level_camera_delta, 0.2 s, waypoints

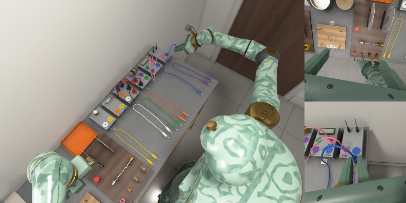R 150 866 784, -65 71 25, 35 -1 94, 10. L -223 660 54, 0 100 0, 67 0 74, 110. Base. Camera 974, 0 89 45, 100 0 0

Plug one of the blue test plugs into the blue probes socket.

R488501505500500500490 L500500500 B500500500
